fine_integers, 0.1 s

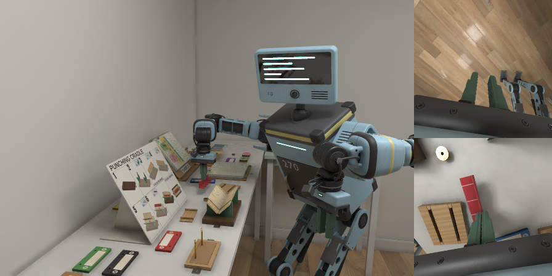R 413 -319 70, 0 0 -100, 66 -75 0, 0. L 490 451 139, 0 0 -100, -17 -99 0, 20. Base. Camera 1199 1001 562, -51 -84 -19, -85 52 -1
41318,-31948,6962,-29395,-11085,-51,14,49031,45100,13938,31261,-2616,-65,2026,0,0,0

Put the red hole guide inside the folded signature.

41781,-30443,11841,-29063,-11121,221,0,49047,45097,13912,31260,-2616,-64,2026,-3,-14,0
